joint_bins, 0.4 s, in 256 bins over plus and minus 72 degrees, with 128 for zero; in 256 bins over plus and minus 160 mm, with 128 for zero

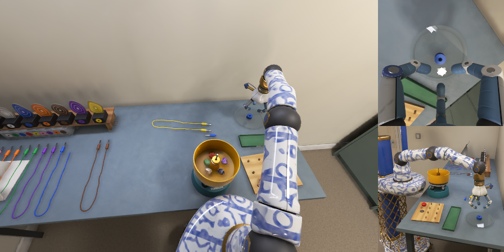R joints -1 69 3 35 -2 70 59, 739 29 94, 12 2 -99, 55 -84 5, 44, tips 0 -30 133, 26 15 132, -26 15 133. Torso joints 586. Base. Head 19 52. Camera 11 175 753, 58 20 -79, 32 -95 0

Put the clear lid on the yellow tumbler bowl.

128 132 127 129 128 122 128 78 128 128 128 128 128 128 128 128 128 128 128 128 128 128 128
